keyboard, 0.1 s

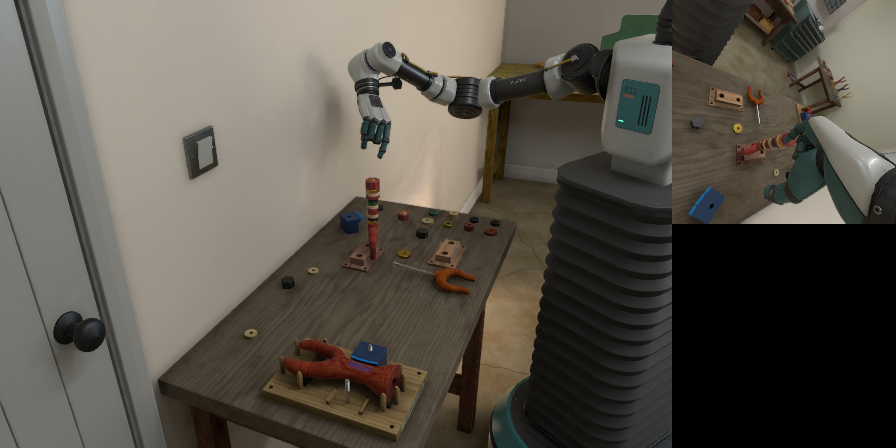R 77 490 1427, -24 96 -13, 44 -1 -90, 49, tips 15 3 125, 15 90 126, 6 43 74, -10 40 66, -21 39 60. Base. Camera 755, -2 44 90, 100 4 0

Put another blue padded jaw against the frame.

> x1 B -4 -2 -0.7
